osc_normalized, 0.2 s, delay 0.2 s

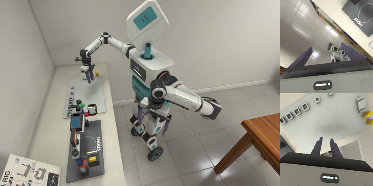R 405 -358 170, 0 0 -100, -79 -62 -1, 34. L 315 416 348, 0 0 -100, 48 -88 0, 128. Base. Camera 636 752 989, -42 -61 -67, -84 54 4

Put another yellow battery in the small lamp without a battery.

[-0.102, -0.337, -0.074, 0.002, 0.002, -0.143, 0.47, 0.000, 0.000, 0.000, 0.000, 0.000, 0.000, -1.00, 0.000, 0.000, 0.000]
